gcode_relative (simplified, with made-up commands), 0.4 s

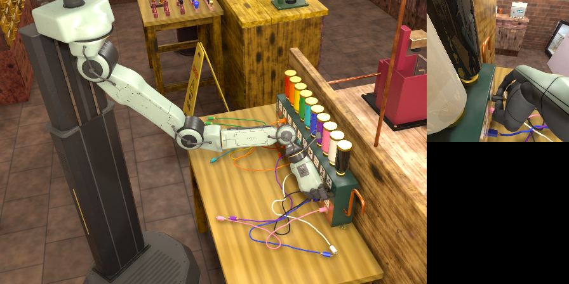R 756 350 131, 29 39 -87, 64 -75 -12, 1, tips 19 41 127, 26 68 129, 8 54 76, -14 52 67. Base. Camera 1252 -810 1331, -52 60 -61, 78 62 -6

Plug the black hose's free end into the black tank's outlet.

G91 G1 X-0.1 Y0.0 Z0.1 A0.2 B0.1 C0.1 S0.0
